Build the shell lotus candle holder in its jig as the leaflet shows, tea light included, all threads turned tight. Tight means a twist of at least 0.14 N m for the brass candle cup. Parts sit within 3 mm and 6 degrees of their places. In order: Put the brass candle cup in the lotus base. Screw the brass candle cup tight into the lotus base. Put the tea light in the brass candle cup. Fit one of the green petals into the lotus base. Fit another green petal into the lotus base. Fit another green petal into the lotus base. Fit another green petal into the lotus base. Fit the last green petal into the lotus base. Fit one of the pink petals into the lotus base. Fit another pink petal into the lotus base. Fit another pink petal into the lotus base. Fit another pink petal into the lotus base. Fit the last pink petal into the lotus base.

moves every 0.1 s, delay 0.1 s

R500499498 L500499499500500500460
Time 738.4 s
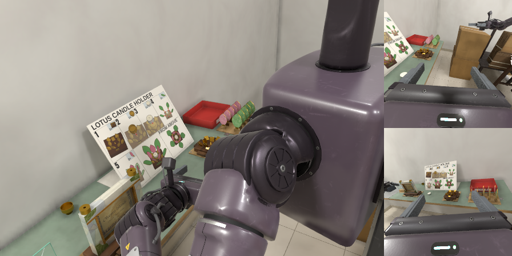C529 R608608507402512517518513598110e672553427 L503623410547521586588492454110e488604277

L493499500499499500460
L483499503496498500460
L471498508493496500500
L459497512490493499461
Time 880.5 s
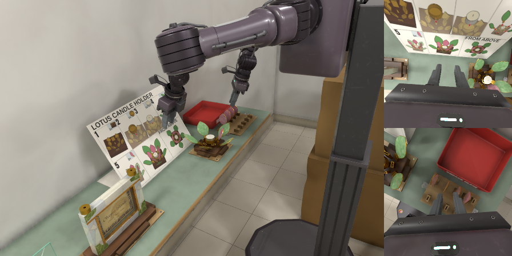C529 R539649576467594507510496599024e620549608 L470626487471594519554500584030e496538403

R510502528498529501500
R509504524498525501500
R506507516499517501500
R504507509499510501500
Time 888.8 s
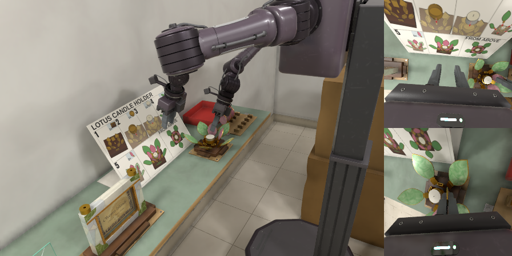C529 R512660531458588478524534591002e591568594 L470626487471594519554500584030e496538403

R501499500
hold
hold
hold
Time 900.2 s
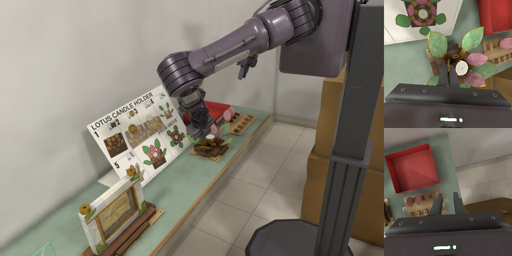C529 R555630610474594522565501576024e643540606 L501661514503588547573466559002e493556419

L501499499
hold
hold
hold
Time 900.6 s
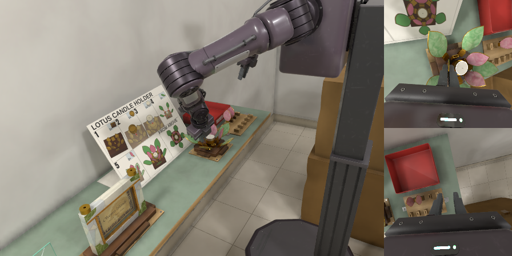C529 R555630610474594522565501576024e643540606 L501661514503588547573466559002e493556419

hold
L500500499
L500500499500500500522
hold
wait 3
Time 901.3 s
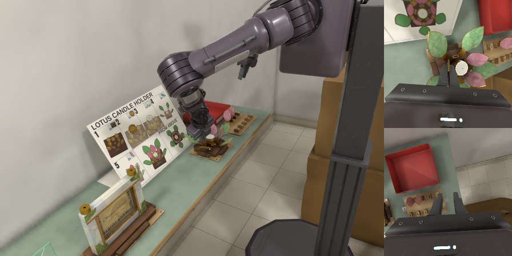C529 R555630610474594522565501576024e643540606 L501661514503588547573466559010e493556419

hold
R500500498 L500498499
R497504492500499500500 L498490496
R492509484500498500500 L494481494
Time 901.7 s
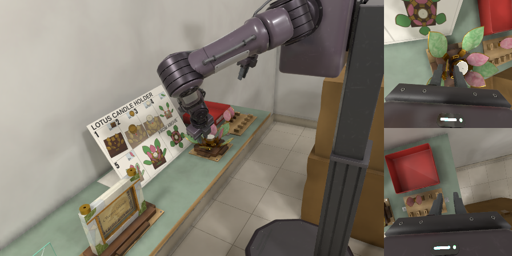C529 R555631609474594522565501576024e643540607 L501659514503588547573466559024e493555418

R486516475500497500500 L490473490499499501500
R482521467501496500500 L485468485498498502500
R479525462501495500500 L479466478496494504500
R478525461500494500500 L473466471493491506500
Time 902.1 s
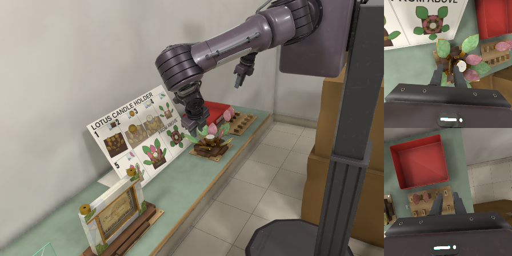C529 R547640596472594521560500580024e631546608 L494646507498590544571471564024e494548410

R479525462500494500500 L469466468491489508500
R481523465500495501500 L466466469490488509500
R486518474500497500500e472513496 L465469471490488509500e500483496
R491511483500498500500e479507497 L465473474490489508500e498485501
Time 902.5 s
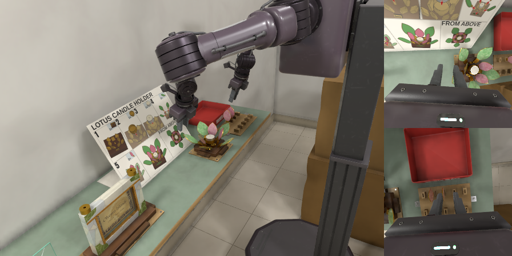C529 R539651582471594518554500584024e617554607 L479632494480594529561489578024e496540403

R495505491 L471480480492491506500e497490504
L481486487495493505500
L491492493497496503500
R502499500
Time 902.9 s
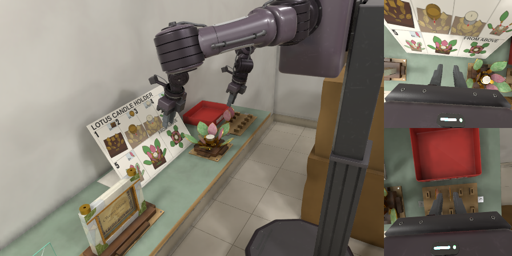C529 R537652579471594518553500585024e615555606 L469625487471594519553500585024e496537404

hold
hold
hold
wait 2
R502500501
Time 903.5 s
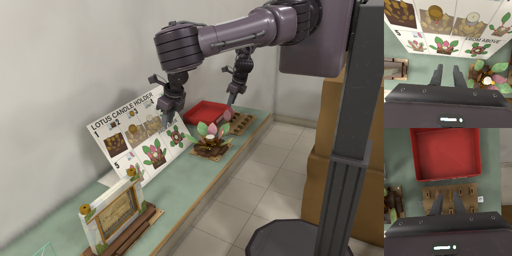C529 R537652579471594518553500585024e615555606 L469625488471594518553500585024e496537404

L502500500
hold
R501499500
hold
R501500500
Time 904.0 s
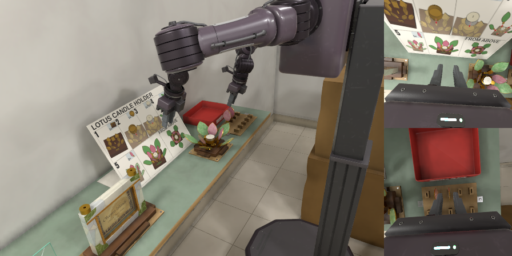C529 R537652580471594518553500585024e615555607 L470626488471594519553500585024e496537404

R501506500
R502513500
R502519499500499500500
R501521499
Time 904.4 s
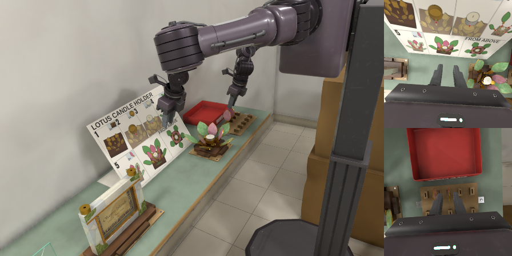C529 R537657580471594518553500585024e615557606 L470626488471594519553500585024e496537404

R501519499
R501515500
R501509500 L501499499
R501503499500500500476
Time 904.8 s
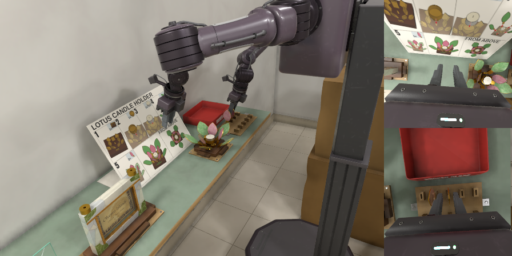C529 R537664580471594518553500585024e613560605 L470626488471594518553500585024e496537404

hold
hold
R500500500
hold
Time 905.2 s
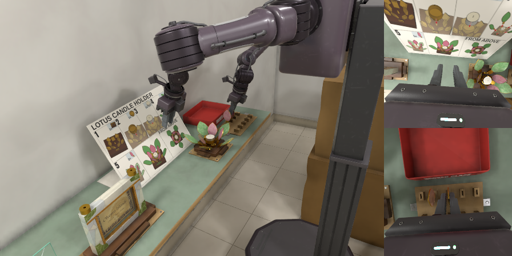C529 R537665580471594518553500585003e613560605 L470625488471594519553500585024e496537404

hold
R501499500
R501491500
R501480500
R500470499
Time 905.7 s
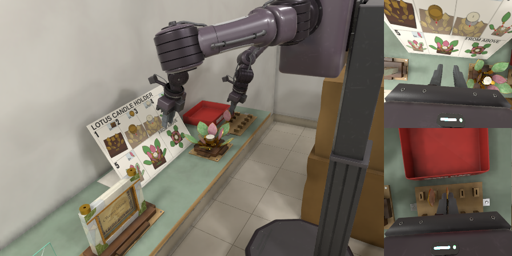C529 R537662580471594518553500585002e614558605 L469626488471594518553500585024e496537404

R500465499
R497462497500497500500
R492463495499494500500
R483467490497488499500
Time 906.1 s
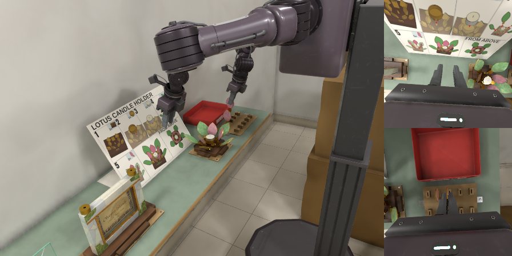C529 R536647579470594517550501587002e616553607 L470625488471594519553500585024e496537404

R474471485495483499500
R465480480494477499500e473491498
R459491476493472498500
R459499472493470498500
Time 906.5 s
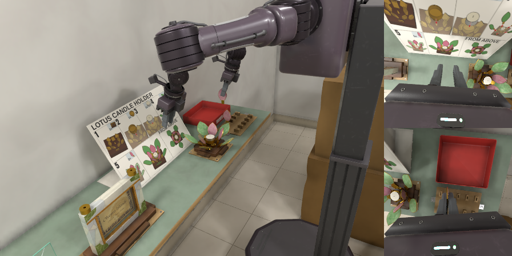C529 R523636572470595501523507597002e605550606 L470625488471594518553500585024e496537404

R462503470493470499500
R468507467492470499500
R474508465492470499500
R480510462493470500500
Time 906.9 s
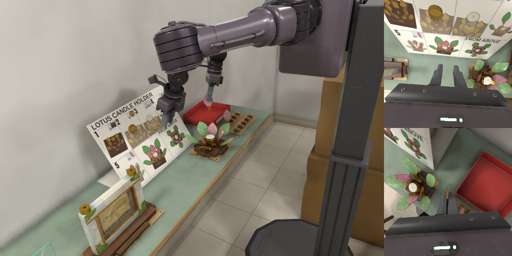C529 R507639558478595477478518596002e587551599 L469626488471594518553500585024e496537404

R484512459493470500500
R488514457493469499500
R491514457493470498500
R495516461494474499500
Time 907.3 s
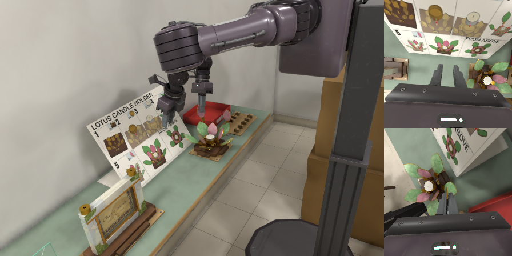C529 R500645540495591460438529573002e568553584 L470625487471594518553500585024e496537404

R497517468495478499500
R500517480496486500500
R501516491498494500500
R503511498500498500500
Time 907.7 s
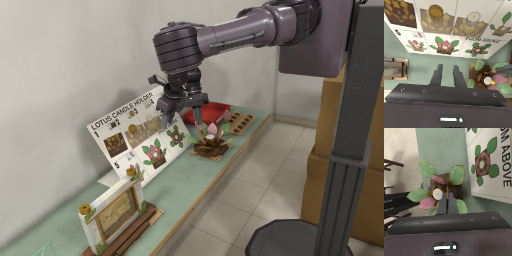C529 R498653528508588454421534551002e559556569 L469626487471594519553500585024e496537404

hold
hold
R502499500
hold
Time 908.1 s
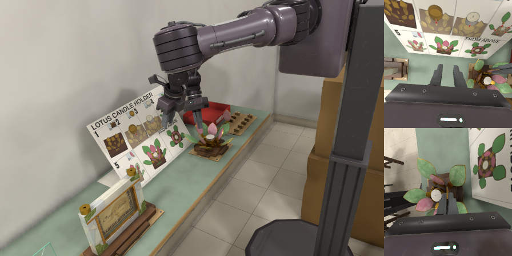C529 R498655528509588454421534550002e559557568 L470625488471594519553500585024e496537404

hold
hold
hold
R503499501
R504499501
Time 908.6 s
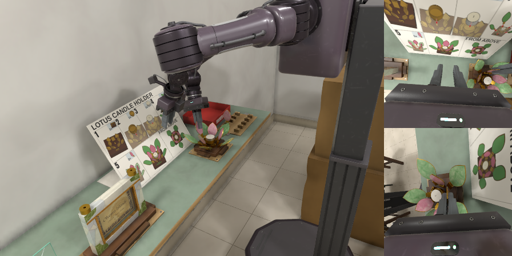C529 R498655527509588454421534550002e559557569 L469626487471594519553500585024e496537404

hold
hold
hold
R502500500
R502501501
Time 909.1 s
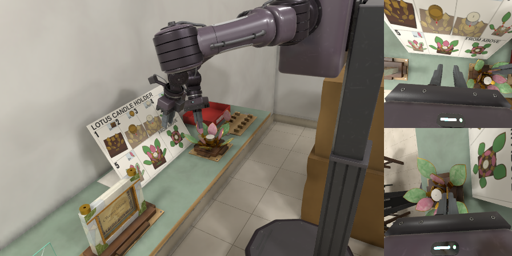C529 R499655528509588454421534551002e559557569 L469626487471594519553500585024e496537404

R503502500
R503502500
R503503500
R503503499
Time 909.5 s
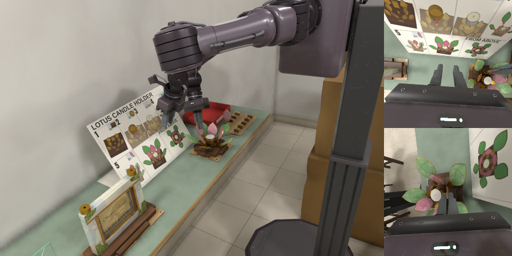C529 R499656528509588454421534551002e559558568 L469626487471594519553500585024e496537404

R504503498
R504504499
R504504499
R504504499
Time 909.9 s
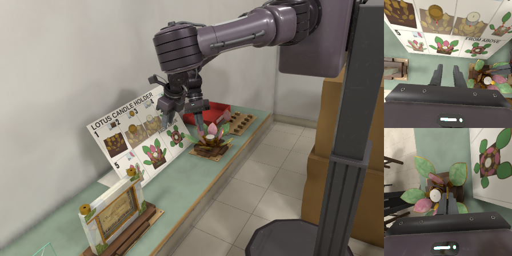C529 R499658527509588454421534550002e559559568 L469626487471594519553500585024e496537404

R504504500
R504504500
R503504499
R503503499
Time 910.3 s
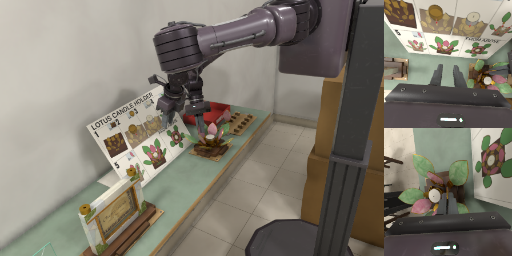C529 R500660527509588454421534550002e559560567 L469626487471594519553500585024e496537404

R502499500
hold
hold
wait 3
R502499500500501500522
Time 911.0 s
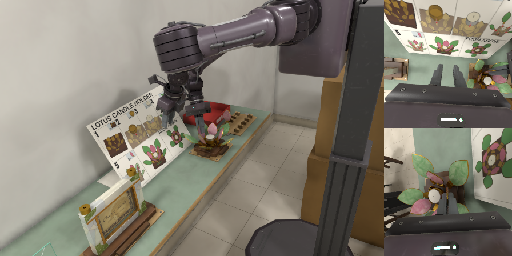C529 R500660527509588454421534550002e559560567 L469626487471594519553500585024e496537404

hold
hold
hold
hold
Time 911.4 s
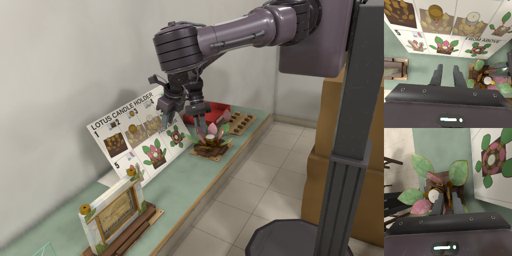C529 R500660527509588454421534551024e559560567 L469626487471594519553500585024e496537404

hold
R502498501
R501491505
R500483510
R502477516501503500500
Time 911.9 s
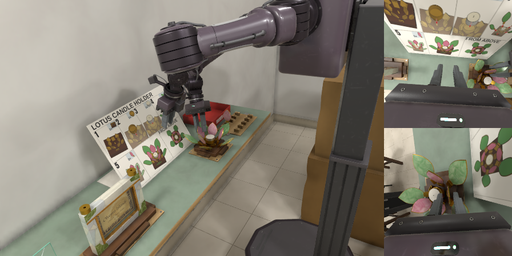C529 R500657529508589454421534551024e560558570 L469626487471594519553500585024e496537404

R506476520503509500500
R513482524507517499500
R520491526510524498500
R523496526511528499500
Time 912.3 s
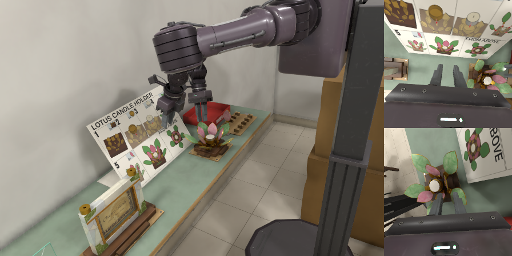C529 R505649541498593465441527576024e570555585 L470625488471594519553500585024e496537404

R524497526511529499500
R524497526510530499500
R524498526510530500500
R524499526509530502500
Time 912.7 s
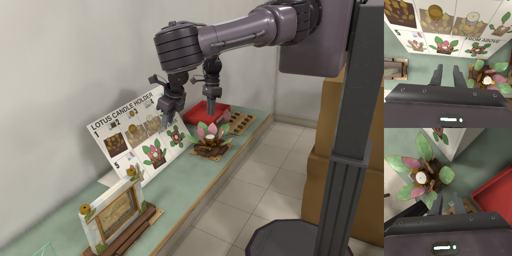C529 R514649551487597481476515596024e585555596 L470625487471594519553500585024e496537404

R525500526508530504500
R525501527507530505500
R524502526507530506500
R523502526507529506500
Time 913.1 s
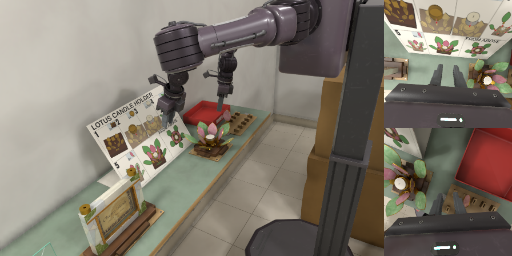C529 R524649562475597501520504598024e599557603 L470625487471594519553500585024e496537404

R523503524506528506500
R519505519505522506500
R513508513503514504500
R507507507502508502500
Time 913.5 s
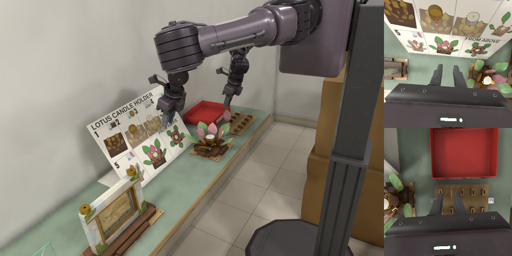C529 R532651571471594517551501586024e608558604 L470625488471594519553500585024e496537404

hold
R501500499
hold
hold
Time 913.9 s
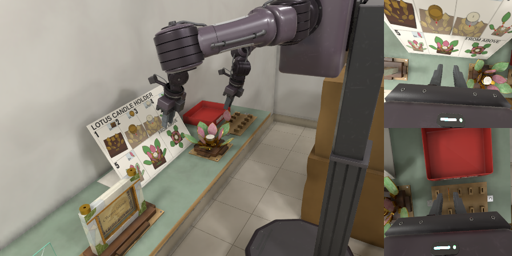C529 R532652571471594518553500585024e608559604 L470625487471594519553500585024e496537404

hold
hold
hold
R499500499
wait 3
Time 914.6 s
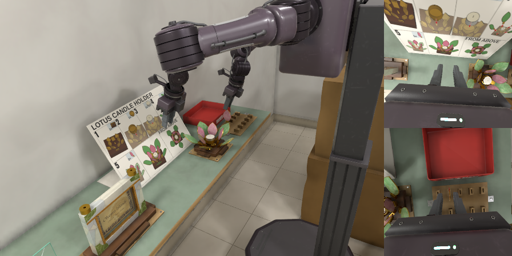C529 R532652571471594518553500585024e607559604 L470625488471594519553500585024e496537404

R502507500
R502515500
R501520500
R500521500500500500500
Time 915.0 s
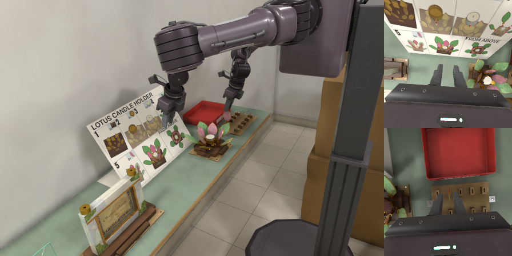C529 R532657571471594518553500585024e607561603 L470625487471594519553500585024e496537404

R501518500
R501513500e494503497
R501508500
R501503499500500500476
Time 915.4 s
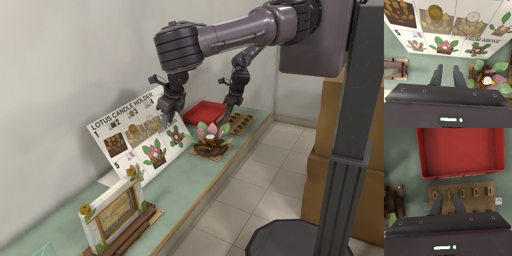C529 R532664571471594518553500585024e606563602 L470625488471594519553500585024e496537404

hold
R501499500
hold
hold
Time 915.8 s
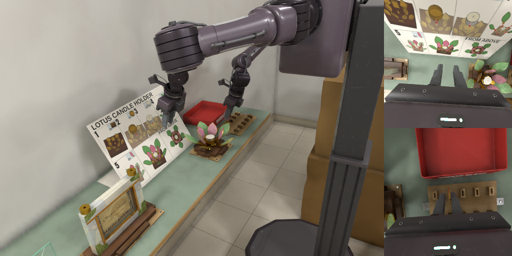C529 R532665571471594518553500585003e605563602 L470625487471594519553500585024e496537404

hold
R501498500
R501489500
R501478500
R500470499500499500500
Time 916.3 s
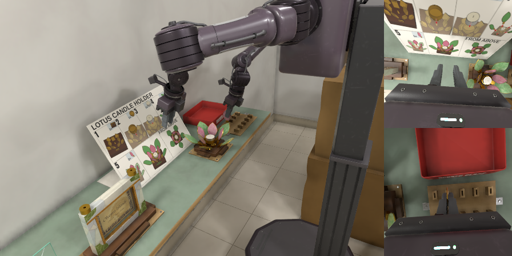C529 R532662571471594518553500585002e606562603 L470626488471594519553500585024e496537404

R500465496500498500500
R498464490501496500500
R496467482503493499500
R491473468506487499500
